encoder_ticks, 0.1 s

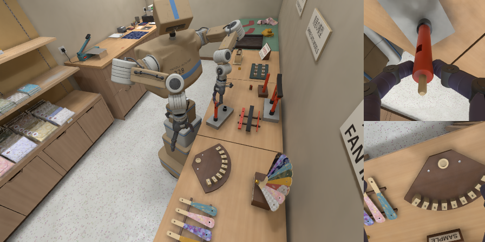R joints -48 136 44 98 -71 26 47, 399 -391 250, 0 0 -100, 0 100 0, 126, tips 0 -74 146, 0 74 147. L joints 111 -5 -112 91 -58 23 -21, 338 3 184, -8 -11 -99, 87 -50 -2, 15, tips 0 15 145, 0 -17 146. Torso joints 570. Base. Camera 788 -749 885, -52 49 -70, 75 66 -10
1498,3600,2546,3159,1240,2345,2578,126,0,-74,146,0,74,147,3305,1989,771,3079,1386,2313,1807,15,0,15,145,0,-17,146,570,0,0,2048

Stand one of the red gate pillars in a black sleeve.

1498,3600,2546,3159,1240,2345,2578,126,0,-74,146,0,74,147,3305,1988,770,3076,1386,2315,1806,13,0,16,145,0,-18,146,570,0,0,2048
